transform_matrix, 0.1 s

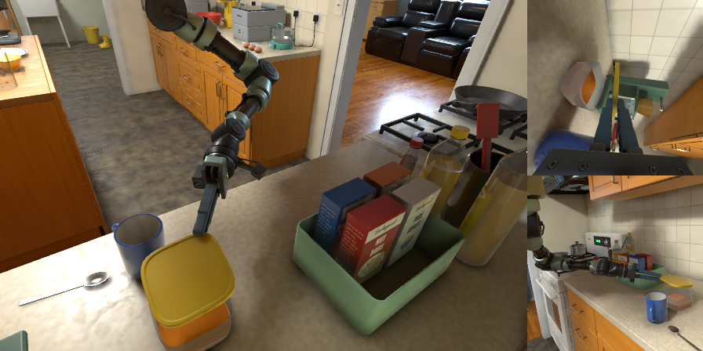R 497 230 132, 97 8 -23, 23 2 97, 8. Camera 826 386 504, -80 -13 -58, -19 98 4
matrix: -0.082 0.231 0.970 0.497 0.997 0.019 0.079 0.230 -0.001 0.973 -0.232 0.132; gripper: 0.008

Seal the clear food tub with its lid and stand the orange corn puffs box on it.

matrix: -0.082 0.220 0.972 0.510 0.997 0.019 0.080 0.231 -0.001 0.975 -0.221 0.115; gripper: 0.000
